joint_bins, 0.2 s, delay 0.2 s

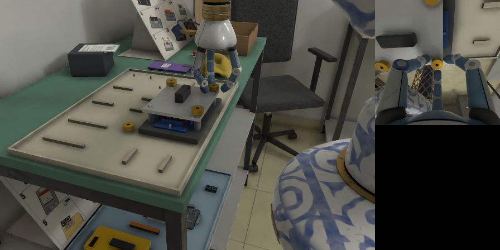R joints -8 50 -78 116 56 65 42, 323 -302 933, -1 0 -100, -75 -67 1, 34, tips 0 -25 147, 21 12 146, -21 13 147. Torso joints 535. Base. Camera 326 355 1208, 8 -86 -51, -100 -9 -1

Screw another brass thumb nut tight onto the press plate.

136 113 144 127 111 118 60 60 128 128 128 128 128 128 128 128 128 128 128 128 128
